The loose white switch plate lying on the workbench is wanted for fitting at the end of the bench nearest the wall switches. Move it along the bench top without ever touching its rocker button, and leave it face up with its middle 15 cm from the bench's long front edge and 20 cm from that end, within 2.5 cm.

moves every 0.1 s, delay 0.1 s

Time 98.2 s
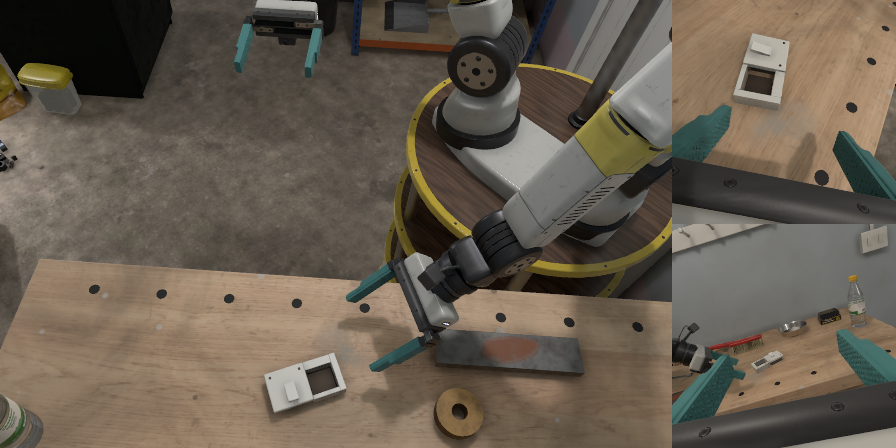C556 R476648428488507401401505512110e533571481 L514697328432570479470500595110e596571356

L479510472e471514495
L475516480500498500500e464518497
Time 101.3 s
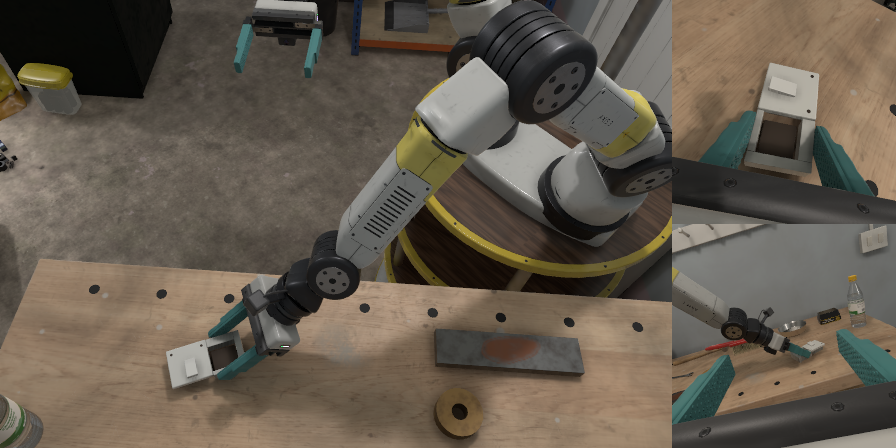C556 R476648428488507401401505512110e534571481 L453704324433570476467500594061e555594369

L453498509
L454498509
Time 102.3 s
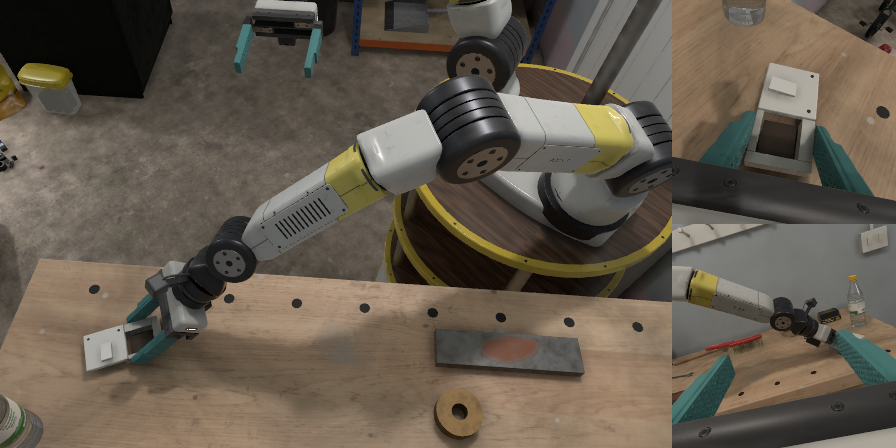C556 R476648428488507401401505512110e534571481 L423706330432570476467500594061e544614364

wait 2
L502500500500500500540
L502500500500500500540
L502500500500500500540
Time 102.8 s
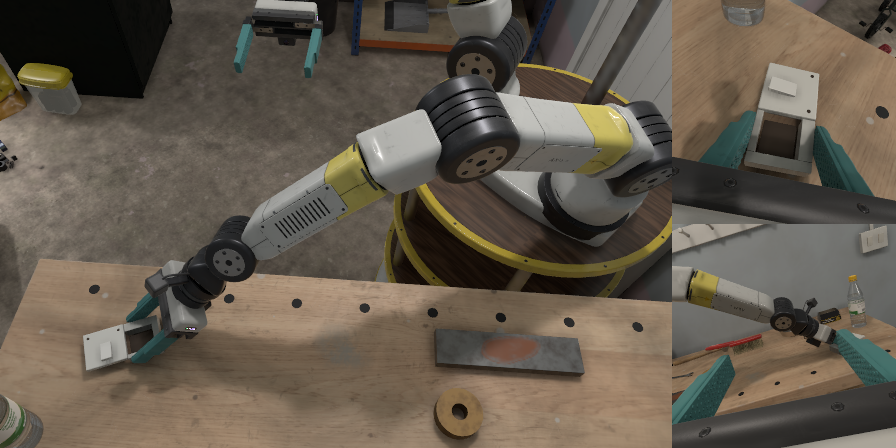C556 R476648428488507401401505512110e534571481 L423706330432570476467500594061e543614364

L502500500500500500540
L502500500500500500540
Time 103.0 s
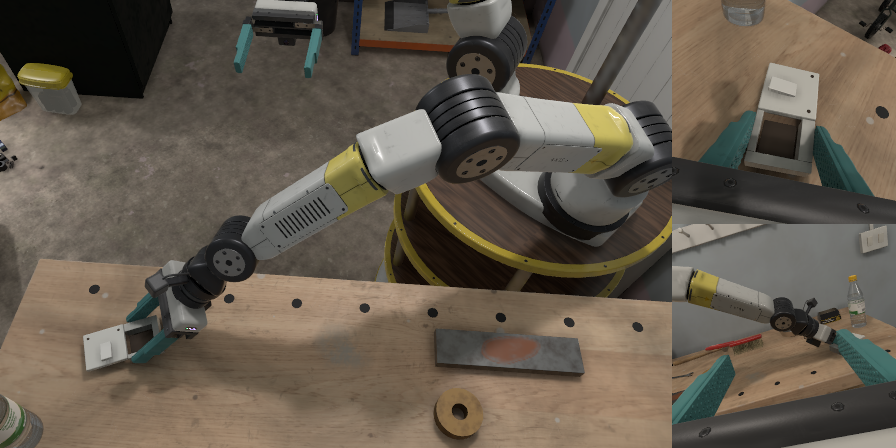C556 R476648428488507401401505512110e534571481 L423706330433570476467500594071e543614364

L501499500500500500539
hold
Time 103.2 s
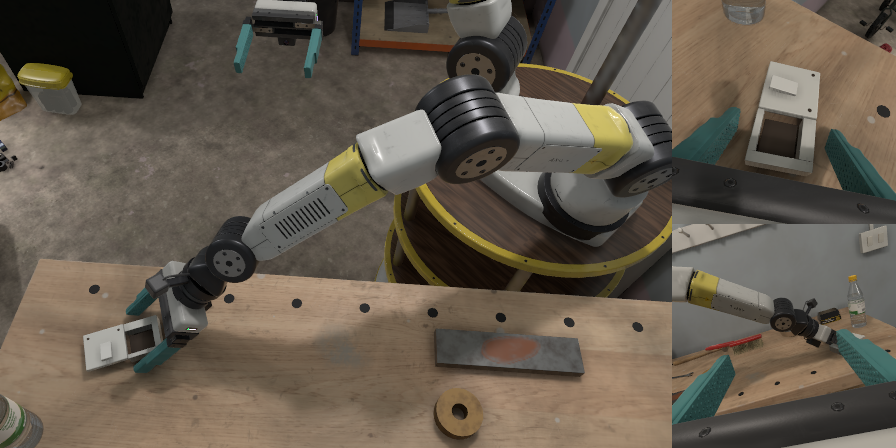C556 R476648428488507401401505512110e534571481 L423706330433570476467500594101e543614364

hold
hold
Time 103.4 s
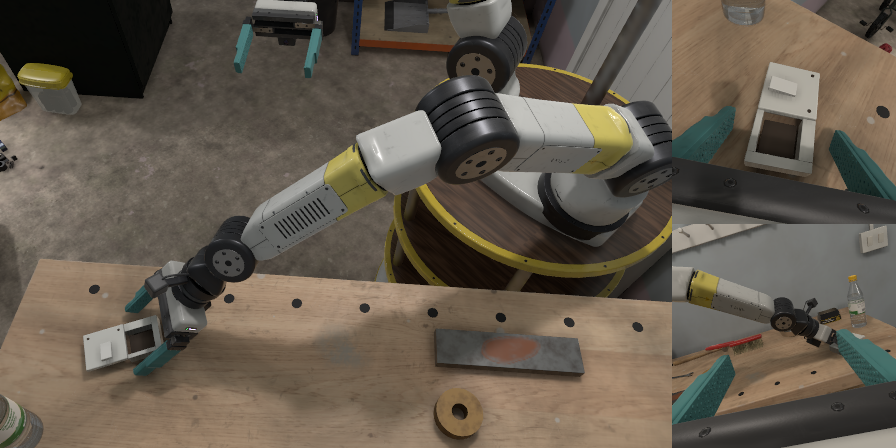C556 R476648428488507401401505512110e534571481 L423706330433570476467500594110e543614364

hold
L502497501
L506490502
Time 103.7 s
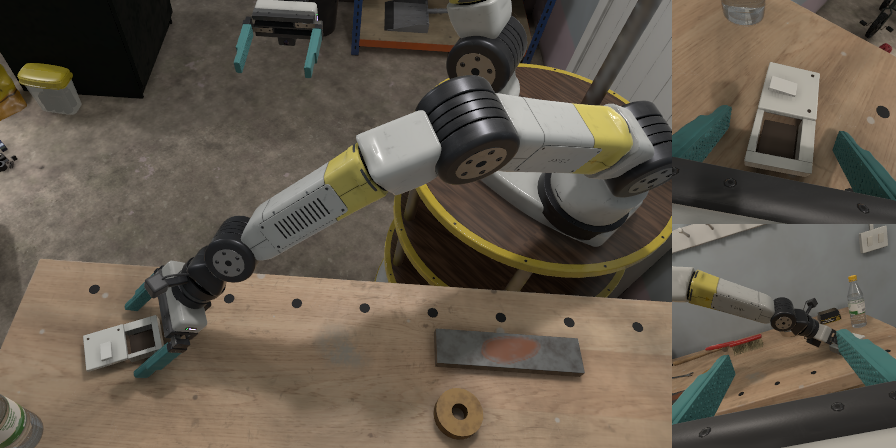C556 R476648428488507401401505512110e534571481 L423706330433570476467500594110e543614364

L511480503
L515470505
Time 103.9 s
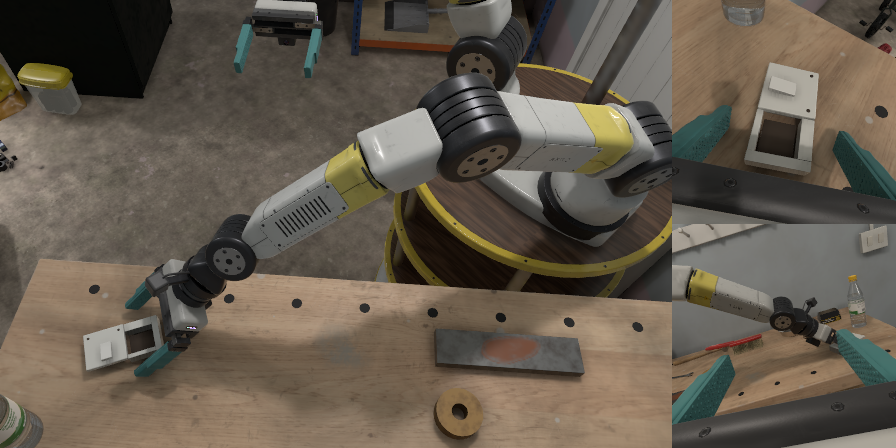C556 R476648428488507401401505512110e534571481 L424703330433570476467500594110e545610364

L519463506
L521460507
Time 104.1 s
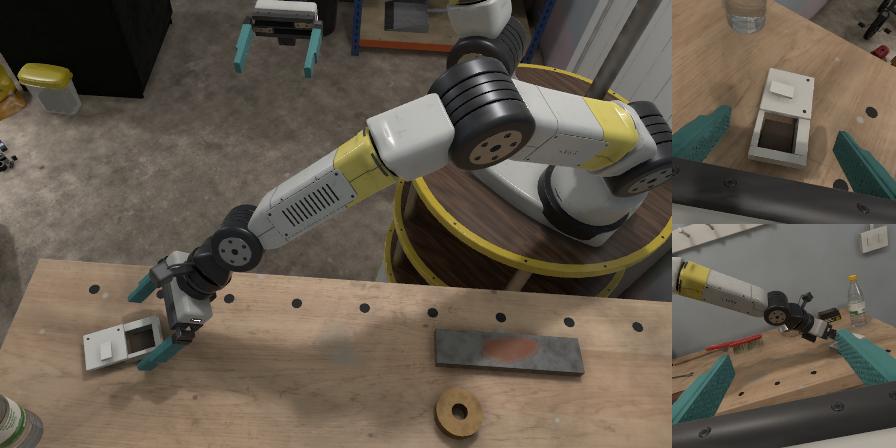C556 R476648428488507401401505512110e534571481 L426698331432570476467500594110e547606365

L521462507
L518469506
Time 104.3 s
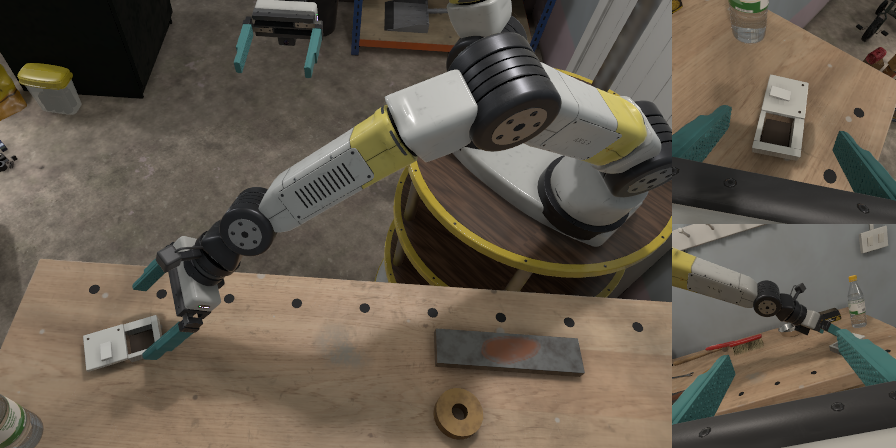C556 R476648428488507401401505512110e534571481 L432687333432570476467500594110e555595366

L514477504
L508487502
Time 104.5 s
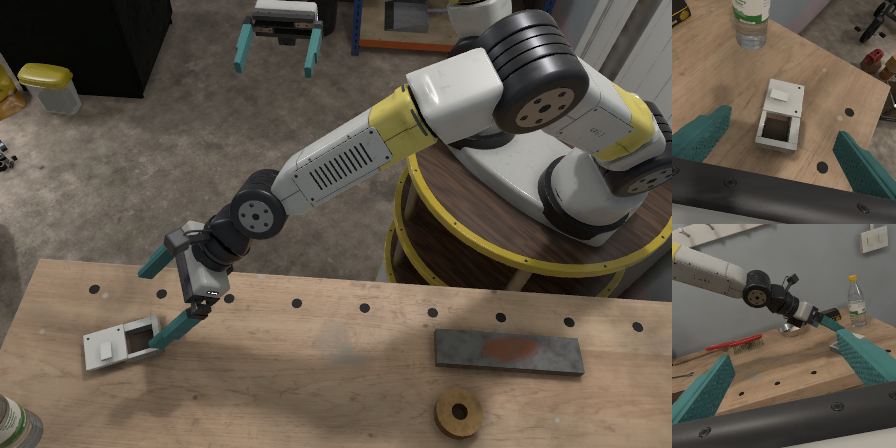C556 R476648428488507401401505512110e533571481 L435681334432570476467500594110e558591366

hold
hold
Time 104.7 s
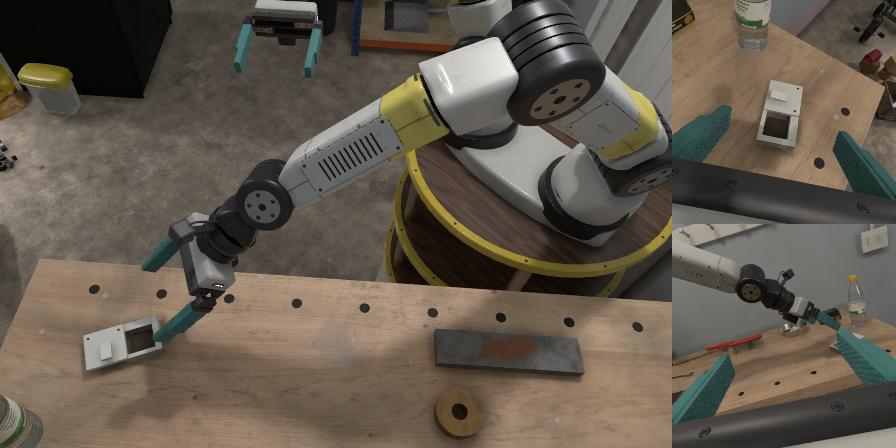C556 R476648428488507401401505512110e533571481 L436679335433570476467500594110e559590366

hold
L502499500
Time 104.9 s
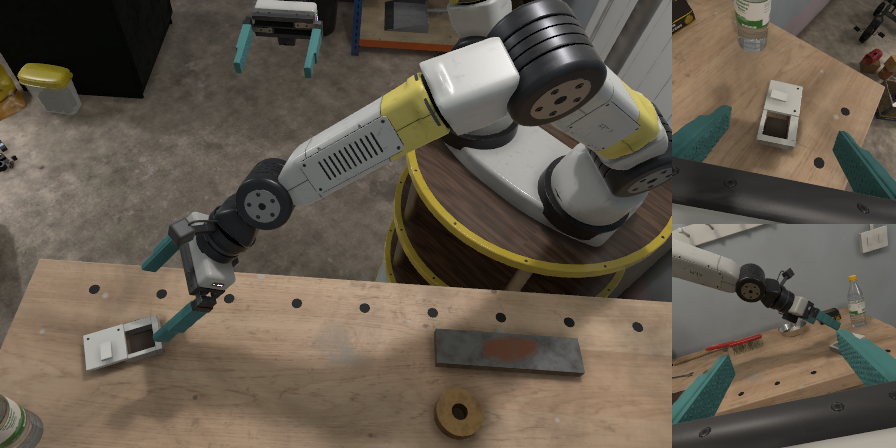C556 R476648428488507401401505512110e533571481 L436679335433570476467500594110e559590366

hold
hold
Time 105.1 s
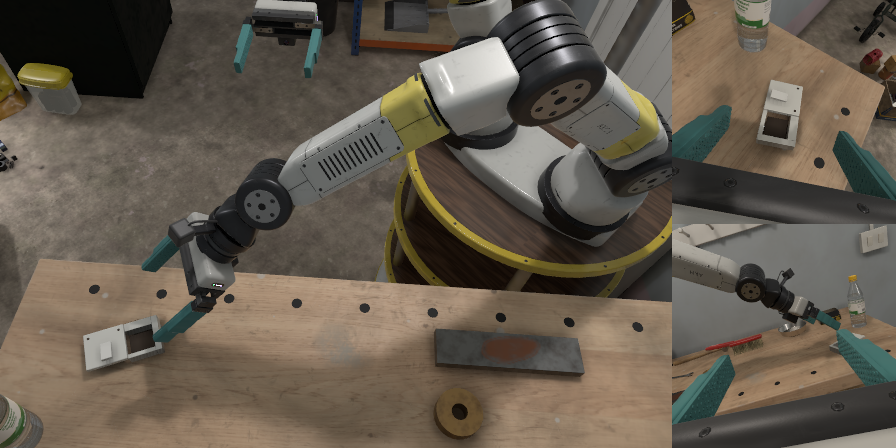C556 R476648428488507401401505512110e534571481 L436679334433570476467500594110e559590366

hold
hold
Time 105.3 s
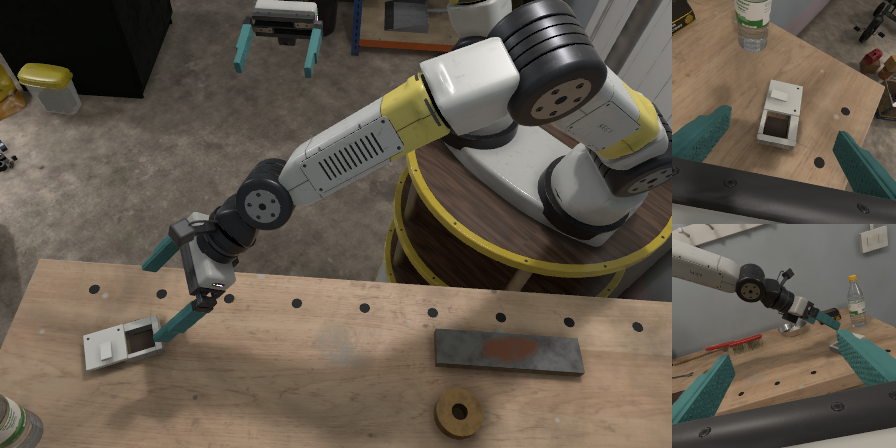C556 R476648428488507401401505512110e534571481 L436679334433570476467500594110e559590366

hold
hold
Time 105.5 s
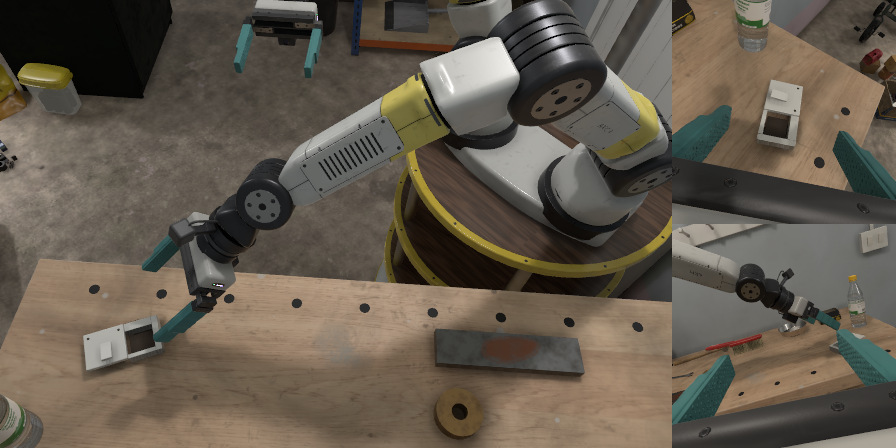C556 R476648428488507401401505512110e534571481 L436679334433570476467500594110e559590366

done
